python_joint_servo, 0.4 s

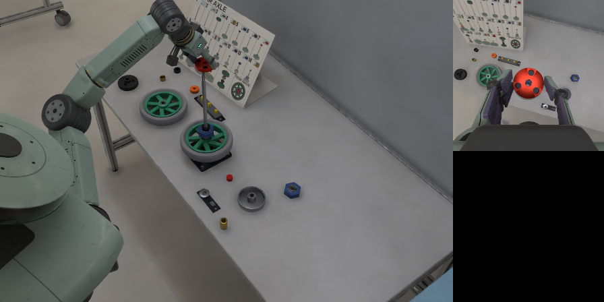R joints -58 107 61 78 90 93 158, 839 147 410, 51 -3 -86, -5 -100 0, 59. Torso joints 606. Base. Camera -62 -613 1334, 53 40 -75, 60 -80 0
arm.servo_j([-1.008, 1.872, 1.059, 1.369, 1.565, 1.625, 2.761])
arm.gripper.move(0.059)
torso.move(0.606)
base.move(0.000, 0.000, 0.000)

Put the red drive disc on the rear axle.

arm.servo_j([-1.030, 1.855, 1.053, 1.395, 1.553, 1.630, 2.766])
arm.gripper.move(0.050)
